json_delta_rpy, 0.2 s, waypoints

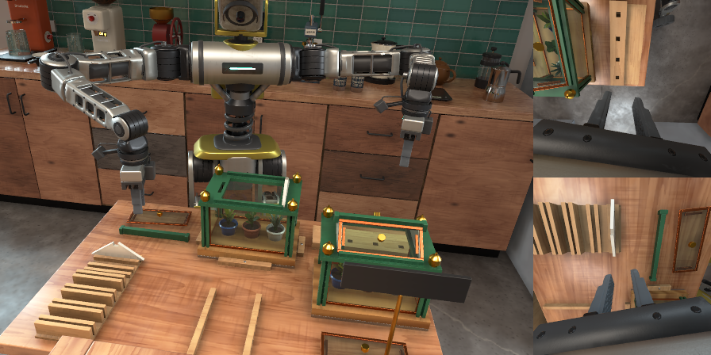R 416 -276 165, 0 1 -100, -100 4 0, 29. L 420 391 282, 0 0 -100, -89 45 0, 35. Base. Camera 1378 -117 735, -88 14 -46, 14 99 5

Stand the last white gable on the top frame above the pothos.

{"right": {"position": {"x": 3.6, "y": -42.2, "z": -27.2}, "rotation": {"roll": -0.1, "pitch": -0.2, "yaw": -8.5}}, "left": {"position": {"x": -0.4, "y": 0.1, "z": 0.0}}, "base": {"forward": 0.0, "left": 0.1, "turn_left": 0.0}}
